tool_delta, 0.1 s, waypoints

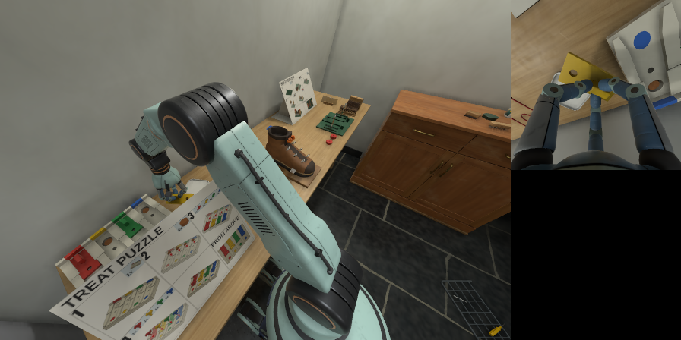R -323 569 408, -1 100 0, -100 -1 6, 12, tips 0 -14 145, 12 6 145, -12 7 145. Base. Camera 666, 0 72 70, 100 0 0

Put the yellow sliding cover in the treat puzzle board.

R499500500500500498488t500509496i484494491m516494491 B500508500
